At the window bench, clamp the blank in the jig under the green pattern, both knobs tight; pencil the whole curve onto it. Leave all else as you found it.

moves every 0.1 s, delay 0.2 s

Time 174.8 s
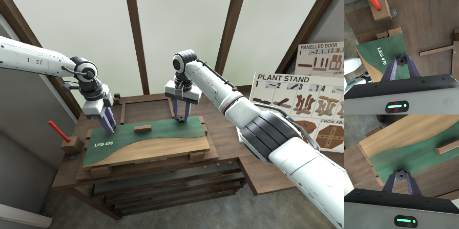C546 R510617356500600500408500538034e549559292 L437617343500600500492500600034e402507291 E506546

hold
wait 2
L500500499500524500500
L500500499500549500500
L500500499500558500500e491511499
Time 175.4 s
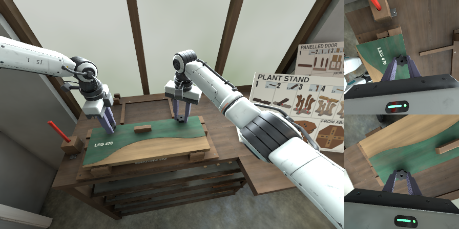C546 R510617356500600500408500538034e549559292 L437617343500600500506500600034e401508291 E506546

L500500499500558500500
L500500499500558501500e492511499
L500500499500558501500
L500500499500558500500
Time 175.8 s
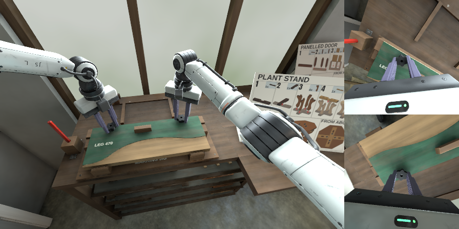C546 R510617356500600500408500538034e549559292 L437617343500600500580500560035e398512291 E506546

L500500499500558500500
L500500499500559500500
L500500499500559500500
L500500499500558500500
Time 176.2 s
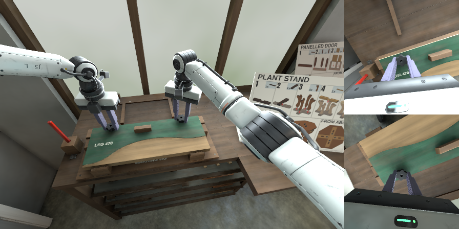C546 R510617356500600500408500538034e549559292 L436617343500600500597500478034e396515290 E506546

L500500499500558500500
L500500499500558500500e500500500
L500499499500558500500
L500499499500559500500e500499500
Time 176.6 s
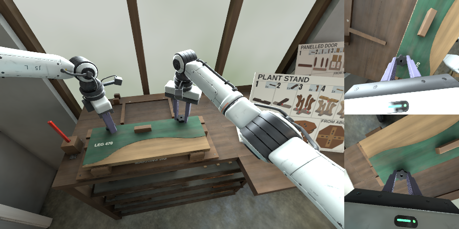C546 R510617356500600500408500538034e549559292 L436617343500600500555500417034e395516290 E506546

L500499499500559500500
L500499499500558500500e500499500
L500499499500558500500
L500499499500558500500e500499499
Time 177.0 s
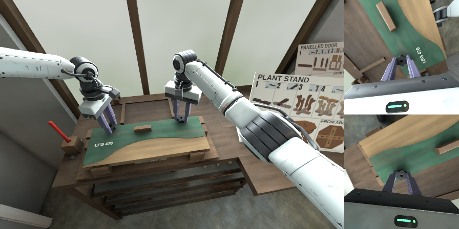C546 R510617356500600500408500538034e549559292 L436617343500600500461500408034e395516290 E506546

L500499499500558500500
L500499499500558500500e499499499
L500499499500559500500
L500499499500559500500e500497499
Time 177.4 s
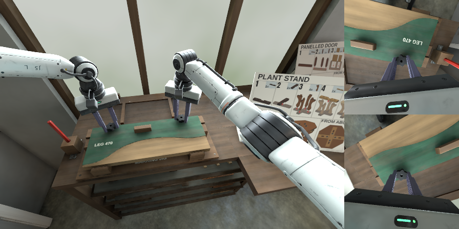C546 R510617356500600500408500538034e549559292 L436617343500600500408500460034e395516290 E506546

L500499499500554500515
L500499499500534500500
hold
L500499500500502500500
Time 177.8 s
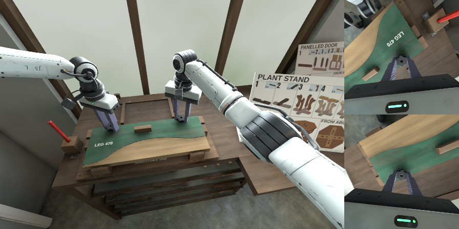C546 R510617356500600500408500538034e549559292 L436617343500600500408500538034e395516290 E506546

L500500501500496500500
L500500501500476500500
L500500500500454500500
L500499500500444500500
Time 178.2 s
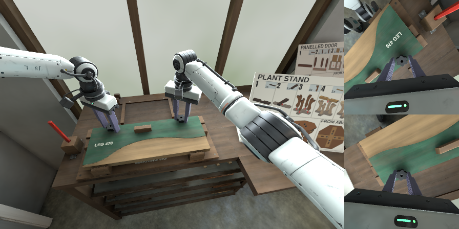C546 R510617356500600500408500538034e549559292 L436617343500600500404500529049e395515290 E506546

L500500500500443500500
L500500501500442500500
L500500500500442500500
L500499500500442500500
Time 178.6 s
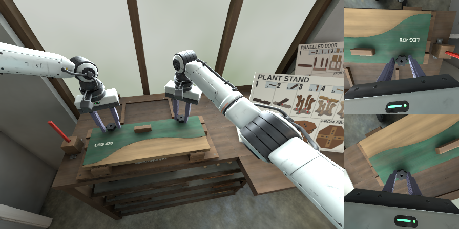C546 R510617356500600500408500538034e549559292 L436617343500600500416500446049e398511291 E506546

L500500500500442500500e505493500
L500500500500443500500
L500500499500443500500e502497500
L500500500501442500500
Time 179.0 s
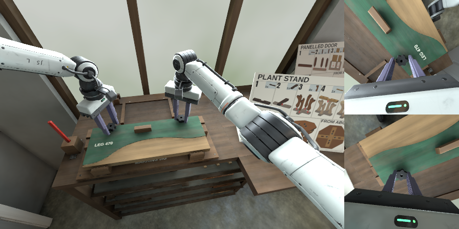C546 R510617356500600500408500538034e549559292 L437617343500600500476500403049e401508292 E506546

L500500500500442500500e499501500
L500499500500442500500e499501500
L499501500500442500500e498502500
L501500500500443500500e501499500
